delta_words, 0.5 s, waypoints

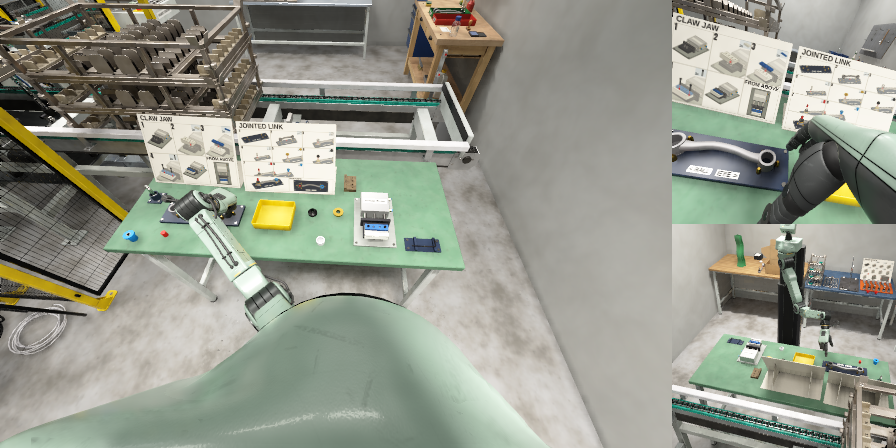R -443 700 540, -35 93 8, 31 3 95, 79, tips 20 -12 148, 20 120 150, 8 53 89, -13 48 79. Base. Camera 1674, 0 82 57, 100 0 0

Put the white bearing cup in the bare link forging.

R right 100 down 1 near 25 tipaway 0 close 23t500515501i500480500m500499500r500500500 B500500501
